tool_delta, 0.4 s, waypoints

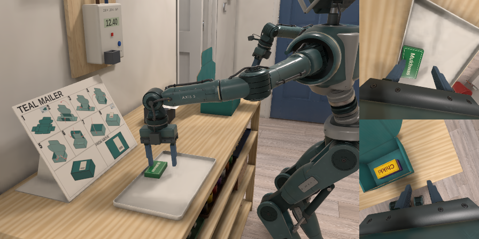R 377 377 1803, -29 94 17, 50 0 87, 40. L -55 517 1036, 10 99 -3, 97 -11 -23, 68. Base. Camera 556, 0 34 94, 100 0 0

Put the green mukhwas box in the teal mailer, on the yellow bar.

R500500500 L500499504 B500500500
